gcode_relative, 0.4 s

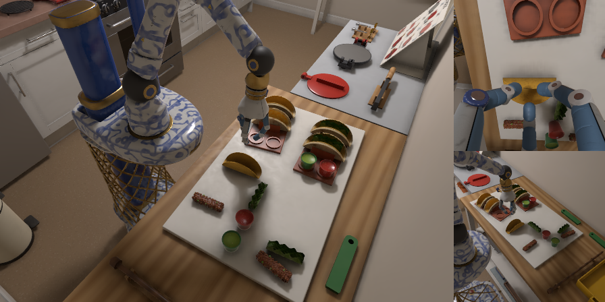R 416 88 122, 2 -14 -99, 92 -37 7, 25, tips 0 -20 147, 18 10 146, -18 10 147. Base. Camera 715 -507 785, -36 56 -74, 84 55 1

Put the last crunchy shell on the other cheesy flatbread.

G91 G1 X1.2 Y-12.5 Z-1.2 A-0.4 B0.1 C-0.3 S24.8
